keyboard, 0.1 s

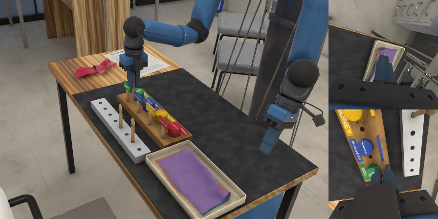R -81 656 1147, 0 100 0, -85 0 -53, 11. L 314 602 731, -30 91 -27, -68 -41 -61, 0. Base. Camera 790, 3 56 83, 100 -6 0

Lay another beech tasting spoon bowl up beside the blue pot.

R> d9 w4 x3
